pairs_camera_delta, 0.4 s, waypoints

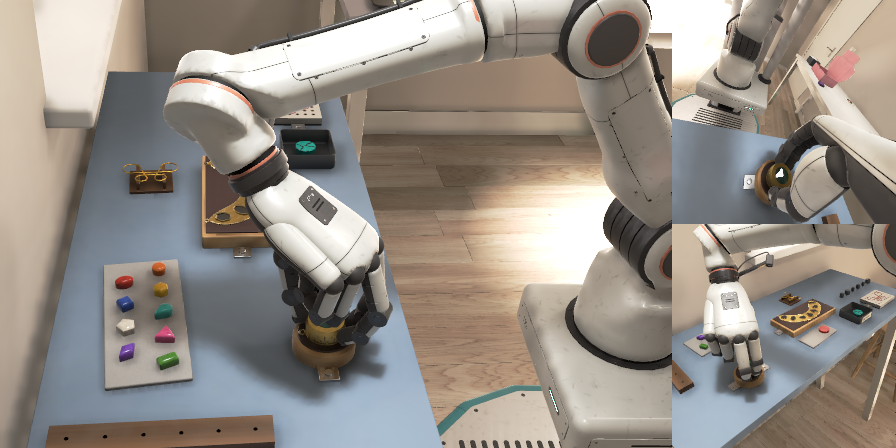R -11 108 953, -7 81 58, 93 27 -26, 37, tips 21 36 176, 34 94 178, 9 95 178, -15 61 80, -31 60 72. Base. Camera 684, 8 -81 -57

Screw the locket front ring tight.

position x=+0 y=+1 z=+1 rotation rx=-0.4 ry=-0.3 rz=-0.1 grip=-1 thumb thumb_x=+0 thumb_y=-1 thumb_z=+0 index index_x=+0 index_y=+1 index_z=+0 middle middle_x=+0 middle_y=+1 middle_z=+0 ring ring_x=+0 ring_y=+0 ring_z=+0 little little_x=+1 little_y=-1 little_z=+1 | base forward=-1 left=+0 turn_left=+0.0
